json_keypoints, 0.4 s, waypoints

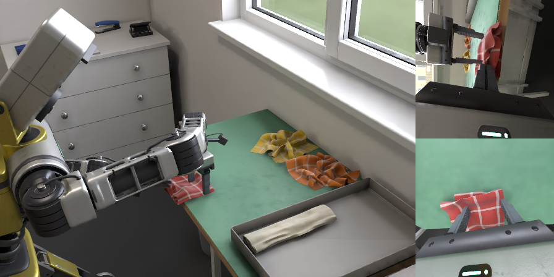R 483 37 16, 0 0 -100, 16 -99 0, 68. L 402 89 20, 89 -37 -28, -26 11 -96, 3. Base. Camera 20 -1078 875, 35 79 -50, 90 -44 -5
{"right": {"points": [483.4, 36.3, 136.0, 476.0, 80.4, 16.2, 490.5, -6.8, 15.8]}, "left": {"points": [295.5, 133.9, 53.3, 398.9, 90.6, 9.1, 404.7, 88.2, 30.7]}, "base": [0.0, 0.0, 0.000]}

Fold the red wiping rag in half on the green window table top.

{"right": {"points": [483.7, 36.1, 135.2, 476.5, 80.1, 15.4, 490.9, -7.0, 15.1]}, "left": {"points": [297.9, 133.5, 60.3, 398.6, 91.4, 6.0, 409.8, 86.8, 47.8]}, "base": [0.2, 0.0, 0.000]}
